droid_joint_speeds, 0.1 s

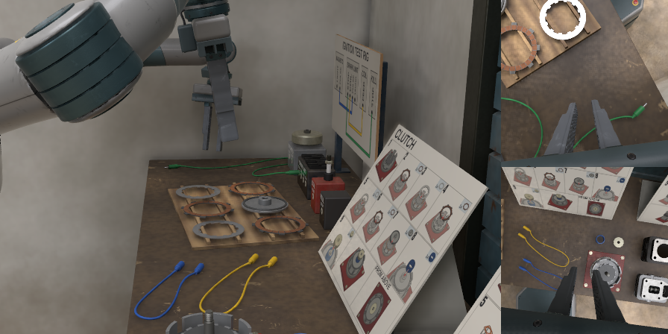R joints 122 63 -88 121 -71 105 -111, 476 -348 329, 17 -3 -99, -16 -99 0, 28. L joints 88 55 -88 57 100 -97 -115, 646 546 81, -14 -19 -97, -89 46 4, 27. Torso joints 632. Base. Camera 232 -1372 561, 25 93 -26, 97 -26 1

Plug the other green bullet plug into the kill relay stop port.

[0.00, 0.00, 0.00, 0.00, 0.00, 0.00, 0.00, 0.78, -0.01, 0.23, -0.02, 0.33, -0.29, -0.12, -1.23, 0.79, 0.001, 0.000, 0.000, 0.00]
